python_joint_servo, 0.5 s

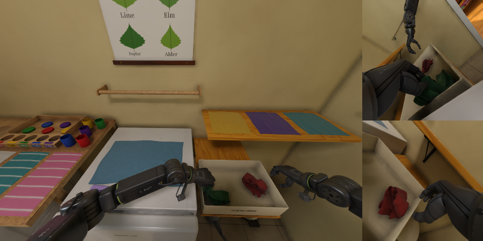R joints -63 80 39 111 66 -23 13, 440 -438 132, 17 3 -98, 97 18 18, 36, tips 13 15 105, 18 63 105, 3 64 106, -11 64 102, -23 66 92. L joints 45 21 -70 103 -121 44 158, 423 -120 117, 16 -30 -94, -3 95 -30, 0, tips 15 -39 102, 18 -52 106, 3 -48 105, -10 -43 102, -24 -44 92. Torso joints 715. Base. Head 0 34. Camera 140 -2 663, 82 0 -57, 0 -100 0
right.servo_j([-1.102, 1.396, 0.687, 1.936, 1.155, -0.394, 0.222])
right.gripper.move(0.036)
right.move_thumb(0.013, 0.015, 0.105)
right.move_index(0.018, 0.063, 0.105)
right.move_middle(0.003, 0.064, 0.106)
right.move_ring(-0.011, 0.064, 0.102)
right.move_little(-0.023, 0.066, 0.092)
left.servo_j([0.781, 0.364, -1.219, 1.793, -2.108, 0.767, 2.751])
left.gripper.move(0.000)
left.move_thumb(0.015, -0.039, 0.102)
left.move_index(0.018, -0.052, 0.106)
left.move_middle(0.003, -0.048, 0.105)
left.move_ring(-0.010, -0.043, 0.102)
left.move_little(-0.024, -0.044, 0.092)
torso.move(0.715)
base.move(0.000, 0.000, 0.000)
head.move(-0.001, 0.600)

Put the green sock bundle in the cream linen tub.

right.move_index(0.018, 0.062, 0.105)
right.move_middle(0.003, 0.064, 0.105)
right.move_ring(-0.011, 0.065, 0.102)
left.servo_j([0.848, 0.216, -1.276, 1.670, -2.140, 0.954, 2.842])
left.move_thumb(0.018, -0.069, 0.081)
left.move_index(0.016, -0.026, 0.094)
left.move_middle(0.004, -0.037, 0.100)
